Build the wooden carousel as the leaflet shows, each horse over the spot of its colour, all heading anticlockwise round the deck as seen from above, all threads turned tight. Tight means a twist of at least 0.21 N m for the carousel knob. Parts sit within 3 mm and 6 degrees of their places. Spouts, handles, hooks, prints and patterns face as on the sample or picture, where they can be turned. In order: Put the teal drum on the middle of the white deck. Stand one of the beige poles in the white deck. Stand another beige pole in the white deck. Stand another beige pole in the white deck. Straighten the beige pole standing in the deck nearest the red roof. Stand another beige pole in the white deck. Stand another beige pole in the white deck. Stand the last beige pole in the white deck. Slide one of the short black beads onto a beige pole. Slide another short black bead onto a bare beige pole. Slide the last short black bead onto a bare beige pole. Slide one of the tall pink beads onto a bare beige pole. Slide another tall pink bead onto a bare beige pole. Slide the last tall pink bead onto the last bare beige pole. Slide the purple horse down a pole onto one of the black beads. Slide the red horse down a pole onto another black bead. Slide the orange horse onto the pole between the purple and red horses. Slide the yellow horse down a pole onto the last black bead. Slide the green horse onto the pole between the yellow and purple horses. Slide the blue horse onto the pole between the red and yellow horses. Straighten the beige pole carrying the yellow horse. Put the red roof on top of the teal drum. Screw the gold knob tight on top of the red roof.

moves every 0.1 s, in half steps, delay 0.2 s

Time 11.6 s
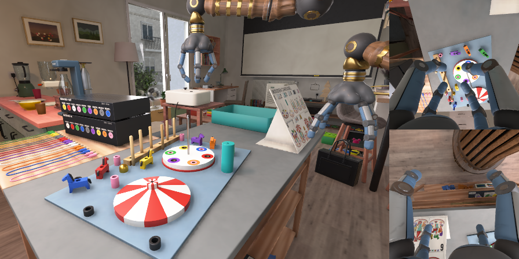C516 R630554419500600500400500498195t500390679i609500679m500609679r391500679e662512324 L504509478500600500600500503057t500538679i538500679m500461679r461500679e600444438

L515514467
L522528443
L527538427
L529544417500502500500e539532475
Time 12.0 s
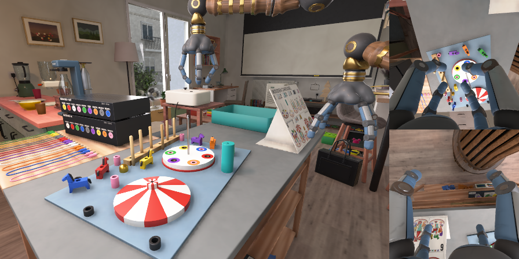C516 R630554419500600500400500498195t500390679i609500679m500609679r391500679e662512324 L505510475500600500600500502057t500538679i538500679m500461679r461500679e603440439

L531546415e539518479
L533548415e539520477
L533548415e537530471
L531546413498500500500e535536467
